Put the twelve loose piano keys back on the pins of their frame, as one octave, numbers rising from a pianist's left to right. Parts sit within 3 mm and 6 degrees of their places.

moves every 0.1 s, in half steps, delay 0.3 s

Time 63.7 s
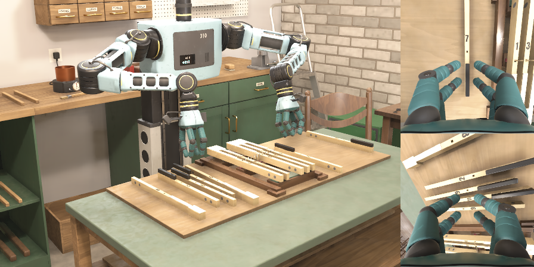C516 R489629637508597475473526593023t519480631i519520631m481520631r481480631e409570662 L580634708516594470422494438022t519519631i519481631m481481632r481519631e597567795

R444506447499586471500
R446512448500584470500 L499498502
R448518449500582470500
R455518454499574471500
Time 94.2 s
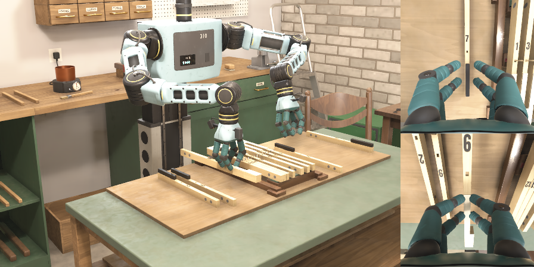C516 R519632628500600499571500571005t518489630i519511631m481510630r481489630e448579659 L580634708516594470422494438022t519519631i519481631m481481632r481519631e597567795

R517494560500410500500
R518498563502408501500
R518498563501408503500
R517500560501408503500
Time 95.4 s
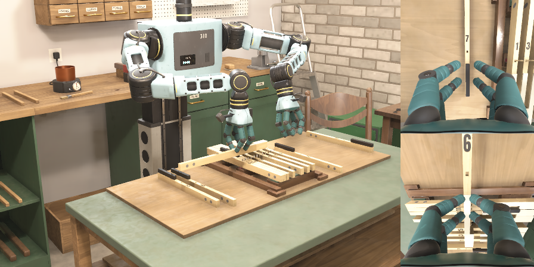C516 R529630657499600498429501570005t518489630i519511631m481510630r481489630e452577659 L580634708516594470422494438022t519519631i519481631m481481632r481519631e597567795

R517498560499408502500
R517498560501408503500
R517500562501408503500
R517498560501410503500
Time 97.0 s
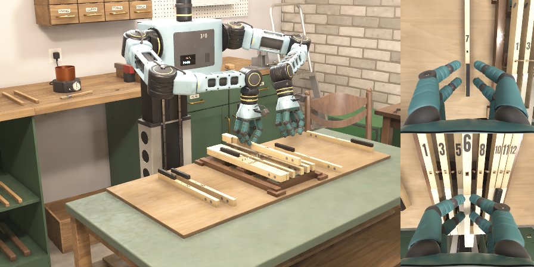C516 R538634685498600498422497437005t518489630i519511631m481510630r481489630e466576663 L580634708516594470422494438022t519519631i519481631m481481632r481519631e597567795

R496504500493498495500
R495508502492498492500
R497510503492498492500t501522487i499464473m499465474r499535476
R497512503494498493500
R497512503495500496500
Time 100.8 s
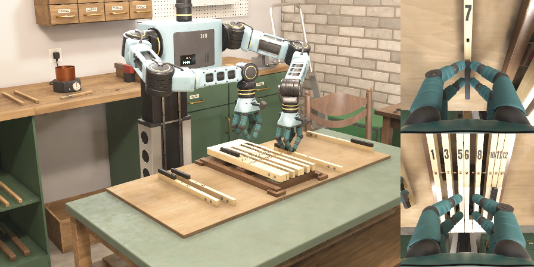C516 R537629684503600492423498436018t518483631i519517631m481517631r481483631e463574661 L577648709500600500423500436004t519511630i519490631m481490631r481511631e594573781

R406500431490500493500 L497448501
R391500420488500493500 L495436498
R381502413488498493500 L487430494
R378506410486498492500 L471432485501500498500
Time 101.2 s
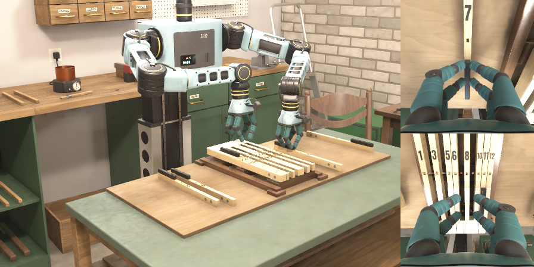C516 R529629678506599488423497436021t518481631i519519631m481519631r481481631e451573657 L578644709500600500423499436004t519511630i519490631m481490631r481511631e595571782

R379510408486500492500 L453438473
R382514411485500494500 L428450455
R388518416487500494500 L406466441502502496500
R403518427487500494500 L388480431
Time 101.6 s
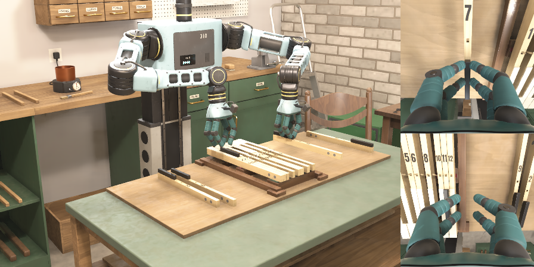C516 R509630663512598481423497436021t518481631i519519631m481519631r481481631e425569656 L575633707500600499423500436004t519511630i519490631m481490631r481511631e595567780

R421516441489500495500 L378490425502500496500
R445512461 L378496425502500496500
R466506478496500498500 L384500430
R484502491 L401504441
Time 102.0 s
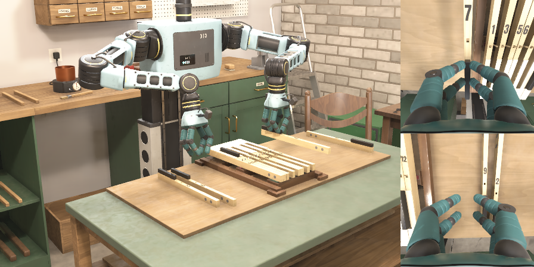C516 R491633648516595474423495436021t518481631i519519631m481519631r481481631e406565662 L559628697502600501422502437004t519510630i519490631m481490631r481511631e589567764

R495500498 L422510455
L447514470498500499500
L470518483
L487516494
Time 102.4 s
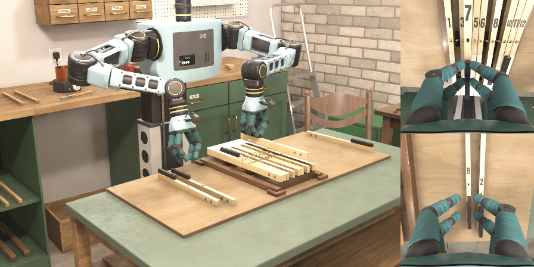C516 R486634644517595472423495436021t518481631i519519631m481519631r481481631e402564664 L540628685503600503423504437004t519510630i519490631m481490631r481511630e577568748

hold
L499504502498500499500
hold
hold
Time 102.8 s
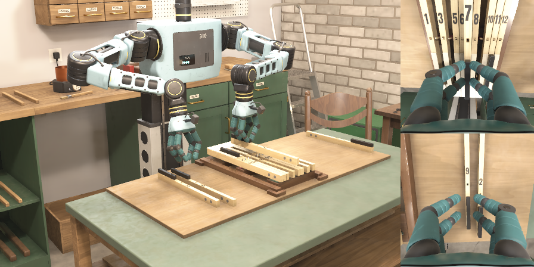C516 R485634644517595472423495436021t518481631i519519631m481519631r481481631e402564664 L535631682504600503423505437004t519510630i519490631m481490631r481511630e574569745

hold
hold
hold
R502498505 L502498505
L504498506
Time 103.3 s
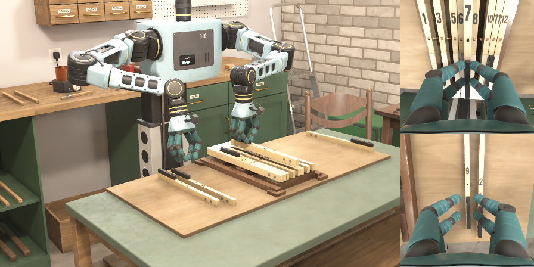C516 R485634644517595472423495436021t518481631i519519631m481519631r481481631e402564664 L535631682504600502423504437004t519510630i519490631m481490631r481511630e574569745

hold
hold
R501498503 Lt500478487i500535474
hold
hold
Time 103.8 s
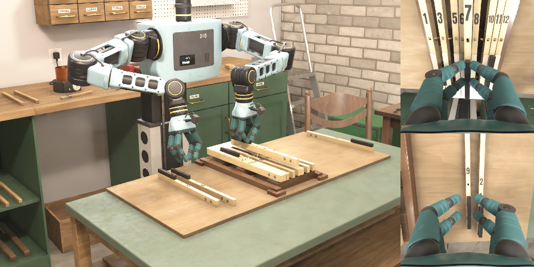C516 R486634644517595472423495436021t518481631i519519631m481519631r481481631e402564664 L535631682504600502423504437004t519511630i519490631m481490631r481511630e574569746

L498500504498502499500
L498502504496502498500
L498504504497502497500
L498506504495502496500
L498508504
L498510504
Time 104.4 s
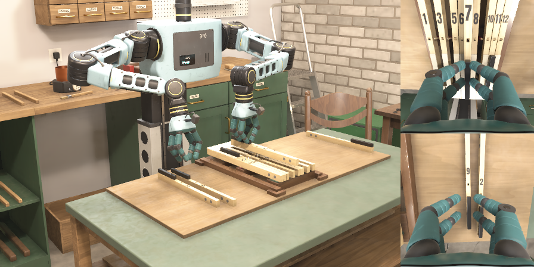C516 R486634644517595472423495436021t518481631i519519631m481519631r481481631e402564664 L535632682505600501422504437004t519511630i519490631m481490631r481511630e574569746

L500512504
L501512503
L501512503
L499510502
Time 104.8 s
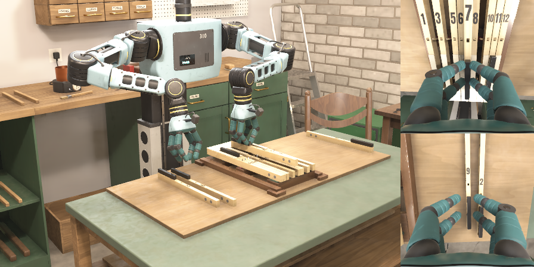C516 R486634644517595472423495436021t518481631i519519631m481519631r481481631e402564664 L535633682506600500422505438004t519511630i519490631m481490631r481511630e574570746

L498510504
L500512504
L501512503
L501512503
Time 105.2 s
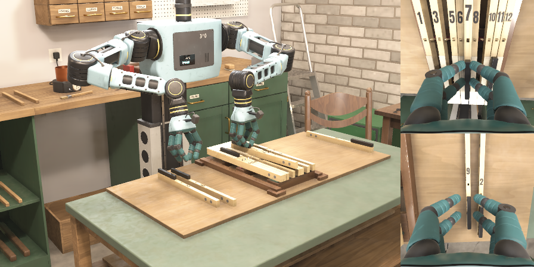C516 R486634644517595472423495436021t518481631i519519631m481519631r481481631e402564664 L535636682506600500422505438004t519511630i519490631m481490631r481511630e574571746

L499510502500500500500
L501510503501500503500
L502510501
L502510501503500503500
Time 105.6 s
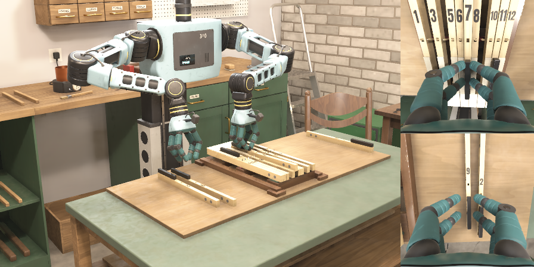C516 R486634644517595472423495436021t518481631i519519631m481519631r481481631e402564664 L535638682506600500422505438004t519511630i519490631m481490631r481511630e573572746

hold
hold
L501500503
hold
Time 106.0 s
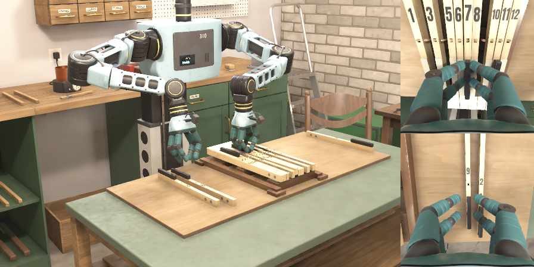C516 R486634644517595472423495436021t518481631i519519631m481519631r481481631e402564664 L535640682504600502422504438004t519511630i519490631m481490631r481511630e573573746

hold
R498498504504500502500t500503500i500497500m500497500r500504500 Lt500488495i500520489m500520489r500479489
R497498503508500506500 Lt500499500i500499500m500499500r500500501
R495500502519500512500t500501500i500499500m500499500r500501500 Lt500502500i500498500m500498500r500502500
R493504501528498516500t500506498i500490497m500491497r500508497 Lt500502500m500498500r500502500
R493512501533500519500t500501500i500499500m500499500r500499500 L500490504i500500499
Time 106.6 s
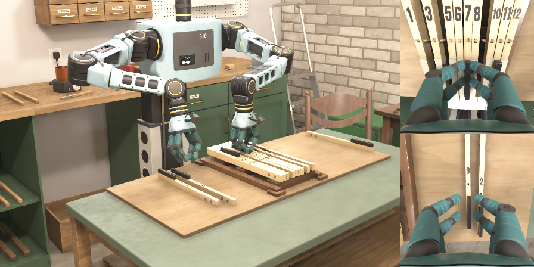C516 R485634644516595474423495436018t518483631i519517631m481517631r481483631e403564664 L535640682504600502422504438005t519511630i519489631m481489631r481511631e573573746

R492520503533500519500t500506498i500491497m500491497r500509497 L498480504
R494530504528500516500t500498501i500502501m500503501r500497501 L499466502
R494536504520500513500i500503501r500499502 L499458502
R497542503 L501454503
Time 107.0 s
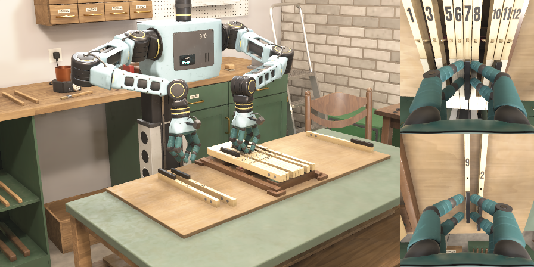C516 R484636644506599491424498436010t518486630i519512630m481513630r481486629e407565662 L535639682504600502422504438010t519513630i519487631m481487631r481513631e573573746

R498542504 L500458504i500498500m500498500r500501500
R499538502m500501501 L501468503t500501501
R499530502e510506498 L499478502i500498501r500502500
R499522502e508500497 Lt500502501
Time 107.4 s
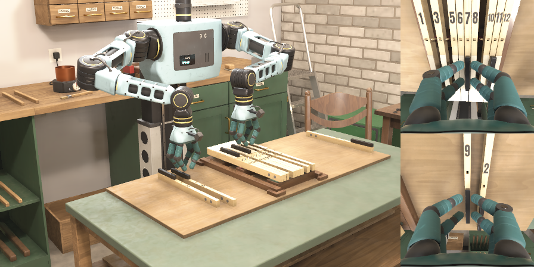C516 R483643644500600500424500436014t518485631i519515631m481515630r481485631e411568660 L535632682504600501422504438009t519513630i519487630m481487631r481513631e574569746

R499514502 Lt500501500
R501506503 L500498504
hold
hold
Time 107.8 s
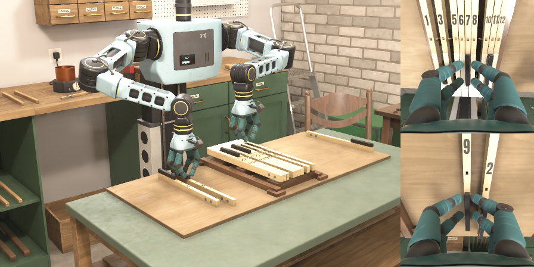C516 R483648644500600500424500435014t518485631i519515631m481516631r481485631e412569660 L535629682504600502422504438013t519515631i519485631m481485631r481515631e574568745

Rt500505500i500496500m500495500r500506500
hold
Ri500496500m500495500r500506500
Rt500501500i500499500m500499499r500502499
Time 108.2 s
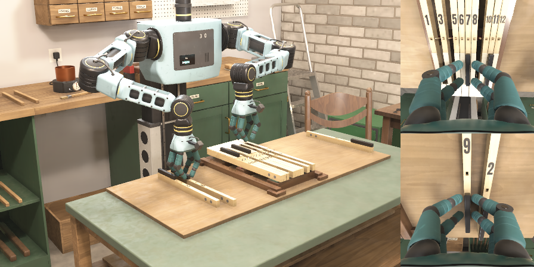C516 R483648644500600500424500435013t518485631i519515631m481515631r481486631e412569660 L535629682504600502422504438013t519515631i519485631m481485631r481515631e574568746

Rt500509495i500485493m500484492r500516492
Rt500519490i500472484m500471483r500530482
Rt500525485i500463474m500462474r500538473
Ri500464475
hold
Rt500523487r500536474
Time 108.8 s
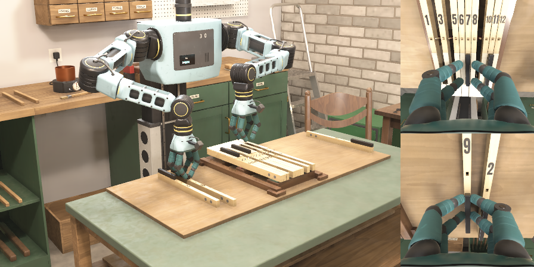C516 R483648644500600500424500435004t518490630i519511630m481511630r481491631e412569660 L535629682504600502422504438013t519515631i519485631m481485631r481515631e574568746

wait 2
L507498505500494500500t500504500i500496500m500496500r500504500
R501494503 L515498511498486499500
R500484504 L531498520497472497500
R500472504 L545500531495456496500m500498500
R498456504 L567500542492438494500
R500442504 L581500550490426493500
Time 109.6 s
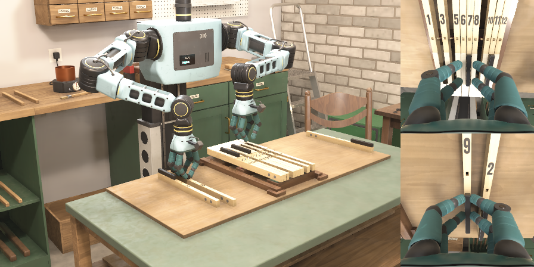C516 R483648644500600500424500435004t518490630i519511630m481511630r481491631e412569660 L536629683504600501425504434019t519518631i519482631m481482631r481518631e576568747

R506432507 L589500556488416493500
R518430514 L594500559488412493500
R534436526 L596500560485410494500
R554442541499500502500 L597498558485410495500
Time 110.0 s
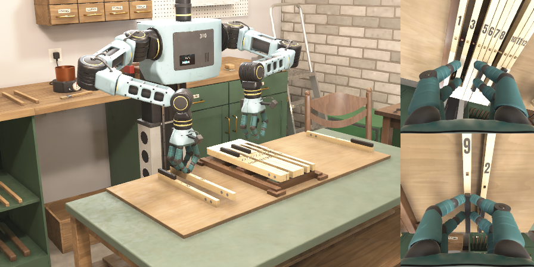C516 R483640645500600500424500435004t518491630i519511630m481511630r481491631e410566660 L548629689508600498453502412021t519519631i519481631m481481631r481519631e585568757

R579458559 L597498558483410495500
R599472574497502503500 L596500560482410496500
R614486583 L596500560481410498500e526496586
R620492590 L597500558479410497500e521492586
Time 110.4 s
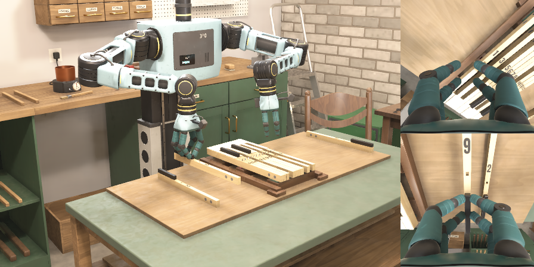C516 R489630649500600500424499436004t518491630i519511630m481511630r481491631e416565658 L564629698513599495504494400021t519519631i519481631m481481631r481519631e592569772

R620496590497502501500 L596500560478410499500
R616498588 L596500560478412499500
R603502578496502500500 L594498559476412500500
R587506566 L595498557476412500500
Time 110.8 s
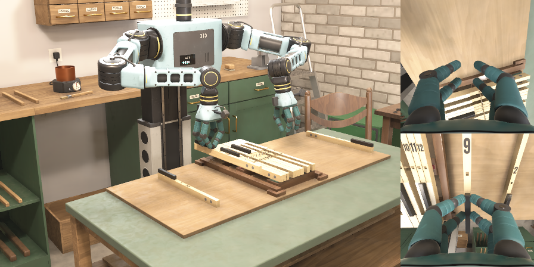C516 R509628663498600498423497436004t518491630i519511630m481511630r481491631e437569655 L581629708518598491554483418021t519519631i519481631m481481631r481519631e597568787

R562512549 L593498558473412501500
R540518533 L595498557472412503500
R519518517 L593502558472414503500
R506514507 L593504558470414504500
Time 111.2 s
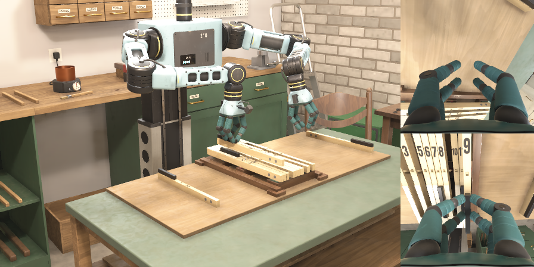C516 R526628675497600497422495437004t518490630i519511630m481511630r481491631e455571658 L597629718523597488587474459021t519519631i519481631m481481631r481519631e597567802

L593508556470414504500
L592514555469416506500
L584516552469424506500
L574518545472432505500
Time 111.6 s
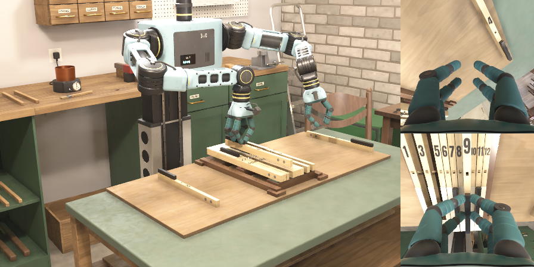C516 R530631678497600497422495437004t518490630i519511630m481511630r481491631e458572659 L614630727527595484596474512021t519519631i519481631m481481631r481519631e595565813

L556514536479448504500
L539510526486462503500
L522504514491478500500
L508502506
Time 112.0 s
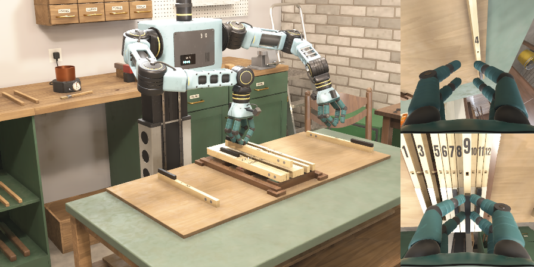C516 R530631678497600497422496437004t518490630i519511630m481511630r481491631e458572659 L628633735531593481581484556021t519519631i519481631m481481631r481519631e594564820

hold
hold
hold
L497498501
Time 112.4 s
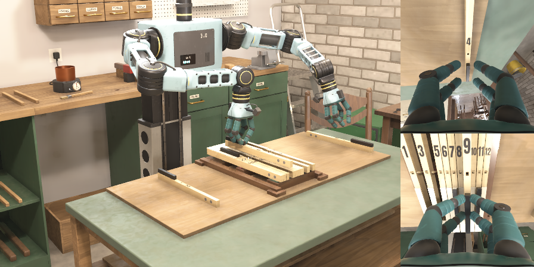C516 R530631678497600497422496437004t518490630i519511630m481511630r481491631e458572659 L633634738533592480573488567021t519519631i519481631m481481631r481519631e593564821

Rt500522487i500464474r500536473
R496500498 L494496499
R495500498
hold
R496498500
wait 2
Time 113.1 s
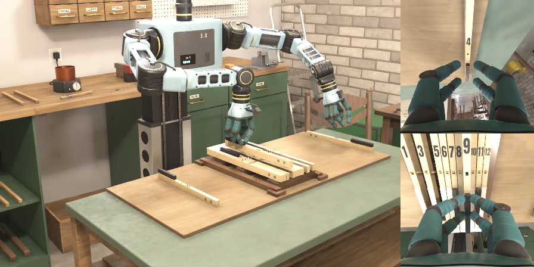C516 R530631678497600497422496437004t518490630i519511630m481511630r481491631e458572659 L633634738533592480574488567021t519519631i519481631m481481631r481519631e593564821

R497500501498500499500
R497502501496500498500
R497504503495500498500
R497506503495500496500
R497508503
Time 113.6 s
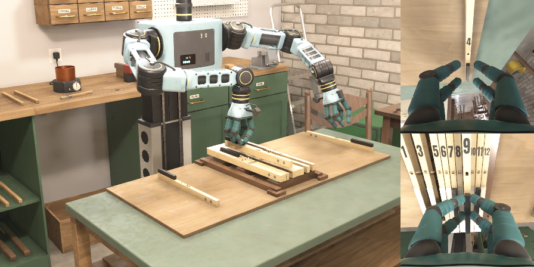C516 R530632678497600496422495437004t518490630i519511630m481511630r481491631e458572659 L632634738533592480574488567021t519519631i519481631m481481631r481519631e593564821

R496510500497500497500
R496510500
R497512501
R497512501
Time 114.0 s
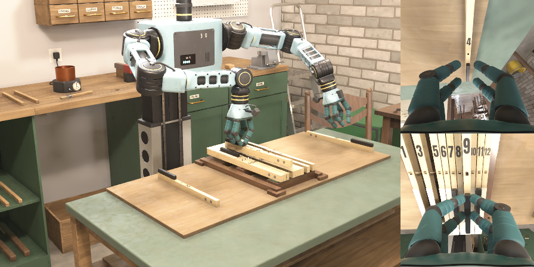C516 R530633678499600494422495437004t518490630i519511630m481511630r481491631e457573659 L632634738533592480574488567021t519519631i519481631m481481631r481519631e593564821

R497512501
R497512501
R496512500
R496514500
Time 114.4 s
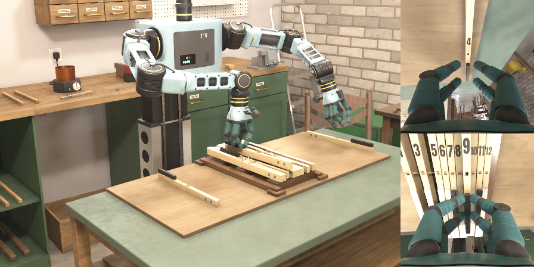C516 R530635678499600493422495437004t518490630i519511630m481511630r481491631e457574659 L632634738533592480574488567021t519519631i519481631m481481631r481519631e593564821

R496512500
R497510501
Rt500522488
hold
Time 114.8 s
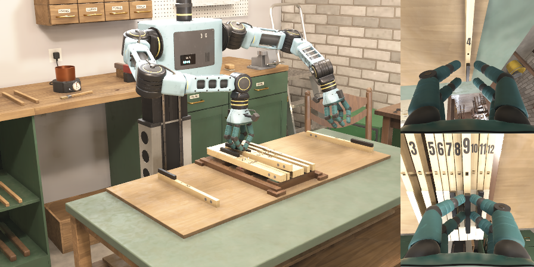C516 R530637678500600493422495437004t518490630i519511630m481511630r481491631e457575659 L632634738533592480574488567021t519519631i519481631m481481631r481519631e593564821

hold
R496500500t500517492i500471482m500471483r500529482 L504498495502500505500
Rt500506497i500489495m500489495r500511495 L514500489506500511500
Rt500499500i500501500m500501500r500499500 L531502474515498522500e518512434
R497498501t500498500i500502500m500502500r500498500 L545504463519498530500
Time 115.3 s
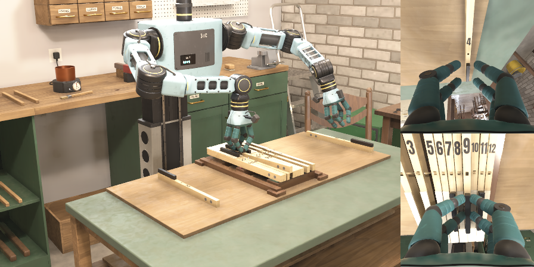C516 R530638678500600493422495437004t518490630i519511630m481511630r481491631e457575659 L632634738533592480574488567021t519519631i519481631m481481631r481519631e593564820

R497492501 L555508454523500538500
R498484499 L554516452524500541500
R497472501 L541526461520500535500
R496464500 L527534473514500523500
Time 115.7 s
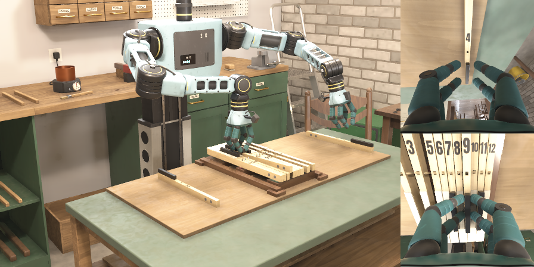C516 R530638678500600493422495437009t518488630i519513631m481514631r481488631e457575659 L638635734520597488574493567021t519519631i519481631m481481631r481519631e596567806

R496460500 L513540486509500510500
R497462501 L504540495
R497470501t500499500i500501500m500501500r500498500 L499538502
R497482501t500498501r500497500 L497532503t500495500i500506500m500505500r500495500
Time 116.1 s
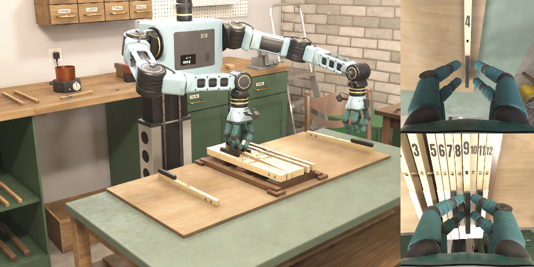C516 R530634678500600493422495437009t518488630i519513630m481514631r481488631e457573659 L645640727500600499575501566021t519519631i519481631m481481631r481519631e595571784

R497492501 L497522501
Rt500498501i500501501 L497514501m500505500
Lt500495500i500506500m500505500r500495500
Lt500495500i500506500m500505500r500495500
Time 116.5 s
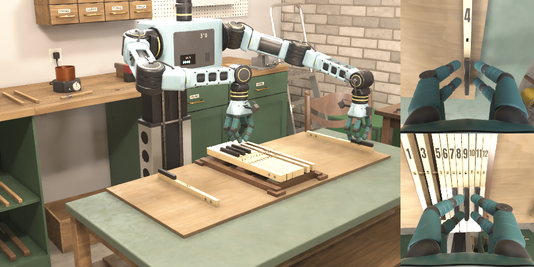C516 R530629678500600493422495437011t518487630i519514630m481514631r481486631e457571658 L646647727500600500575500566017t519517631i519483631m481483631r481517631e594573781

R497498501 Lt500495500i500506500m500505500
Lt500499500i500502499m500501500r500499500
Lt500490495i500517491m500516492r500485493
Lt500481489i500531481m500529482r500472483
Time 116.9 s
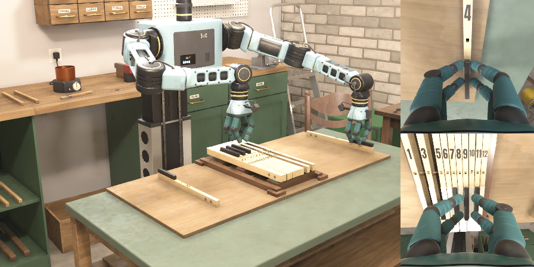C516 R530629678500600493422495437013t518485631i519515631m481514631r481485631e457571658 L646648727500600500575500566008t519512631i519488632m481487632r481513631e594574781

R493500497t500496500i500504500m500505500r500496500 Lt500474484i500539472m500537473r500463474
R484500493 L496496500
R466500483496500498500 L496488500m500536475
R446498470495500498500 L496478500t500476486
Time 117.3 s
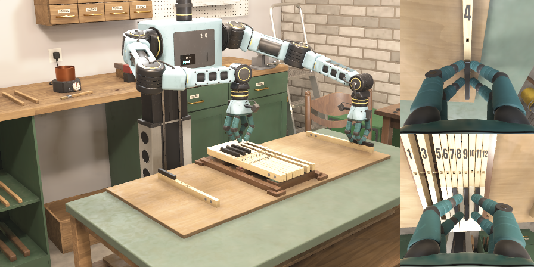C516 R530629678500600493422495437013t518485631i519515631m481515631r481485631e457571658 L646648727500600500575500566004t519510630i519490631m481490631r481511630e594574781

R422498453492500494500t500499500 L495462502r500465476
R400498439488500493500 L495446502
R383500429486500492500 L491434500500502500500
R374502423485500494500 L487428499500506500500
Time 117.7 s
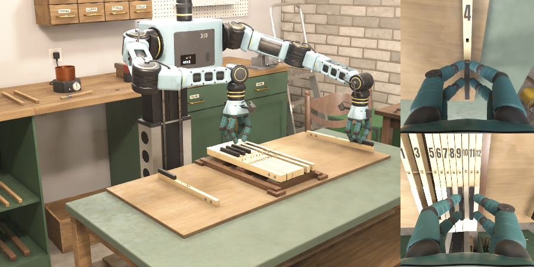C516 R524629675501600491422495437021t518481631i519519631m481519631r481481631e448570656 L646646727500600500575500566004t519510630i519490631m481490630r481510630e595573782

R371506422485500494500 L476430494500518500500
R369510421484500493500 L462438488502532501500
R374516423484500493500 L443450480502550501500
R381520428485498494500 L422466473502566501500
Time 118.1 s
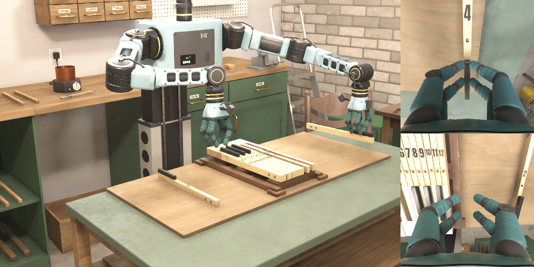C516 R505629662506598483422494438022t518481631i519519631m481519631r481481631e424567656 L645636727501600500577499564004t519510630i519490631m481490630r481510630e596568787

R396518437487500494500 L409480469502578501500
R417516451489500495500 L400490465502586501500
R443512466493500497500 L396496463502590501500
R467506481 L394500462501592503500
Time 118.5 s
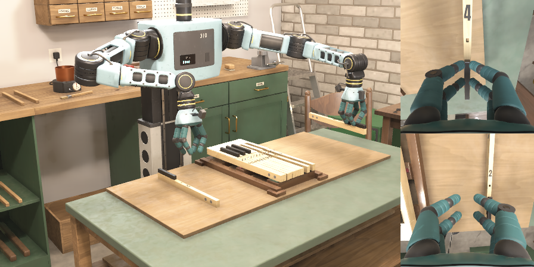C516 R484632649511596475422492438022t518481631i519519631m481519631r481481631e401563664 L635628723501600500592499539004t519510630i519490631m481490630r481510630e597566790

R484502493498500499500 L394500462501594503500
L396500463502594501500
R497500501 L396500463502592501500
L394498462502592501500
